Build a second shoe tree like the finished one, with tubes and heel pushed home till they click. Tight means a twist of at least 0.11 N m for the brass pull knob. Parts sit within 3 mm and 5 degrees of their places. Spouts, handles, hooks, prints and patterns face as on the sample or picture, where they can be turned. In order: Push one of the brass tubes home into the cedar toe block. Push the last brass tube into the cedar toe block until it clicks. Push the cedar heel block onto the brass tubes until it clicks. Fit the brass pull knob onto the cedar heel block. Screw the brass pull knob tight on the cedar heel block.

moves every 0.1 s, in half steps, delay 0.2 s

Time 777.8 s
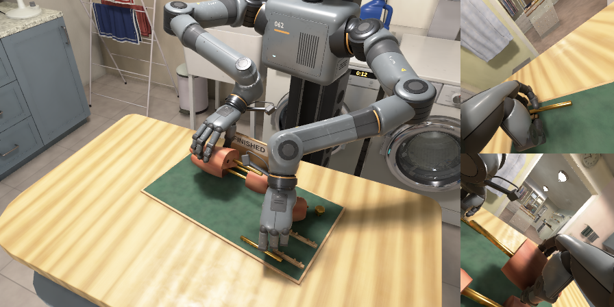C539 R489649436472590468443457430076t518502624i528595625m506594625r484590621e458590534 L523666378506600506520493598009t517472608i526436609m506456575r487460566e610607435

hold
hold
hold
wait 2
R509500492 L497512500
R520500486 L494522499
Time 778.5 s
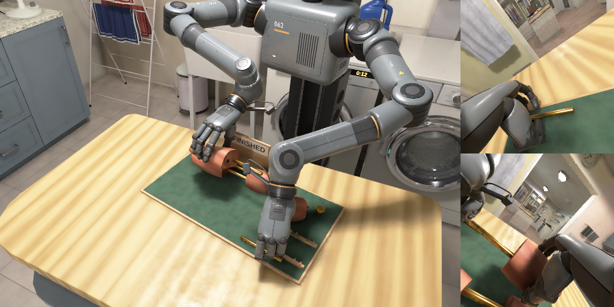C539 R489649437472590468443457430076t517502624i528595625m506594625r484590621e459590534 L521670374500600500522500597009t517472608i526436609m506456575r487460566e610610435

R528500477503498500500 L496522498
R531500475 L499514498498500501500t500498500i500503500
R528498477 L500508500t500496500i500505500
R519500485500498500500 L501506502
R509502492 Li500505500
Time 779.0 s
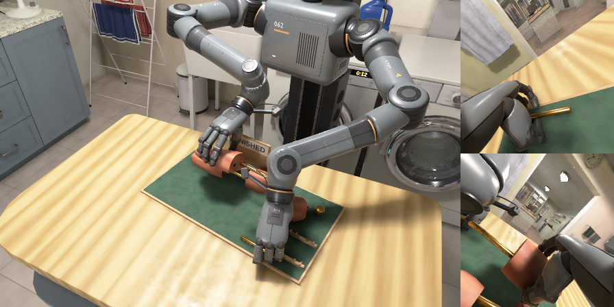C539 R494649432472591469444458429076t517502624i528595625m506594625r484590621e462590529 L520674373500600500522500597009t517471607i525436609m506456575r487460566e608612435

Lt500498500i500505500
hold
Lt500498500i500505500
Lt500497500i500505500
Lt501497499i500503498m500500499r500500499
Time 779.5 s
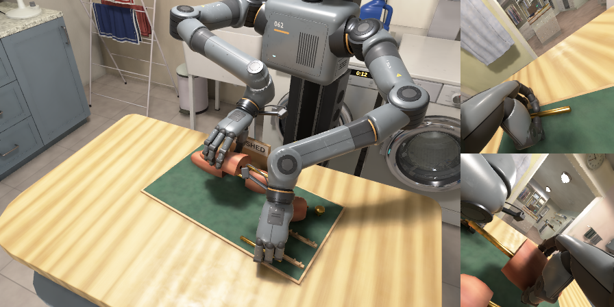C539 R497649430472591468444458428076t517502624i528595625m506594625r484590621e464591526 L520674373500600500522500597001t517467607i525444609m506456575r487460566e609612435

Lt501492496i499507495m500500497r500500497
L501504502t502488494i499510492
L501490504502500499500m500500497r500500497
R500500500 L502474509505500496500t502488495i499512493m500500497r500500497
Rt500526499i500486501r500496500 L506460526509502492500m500500497r500500497
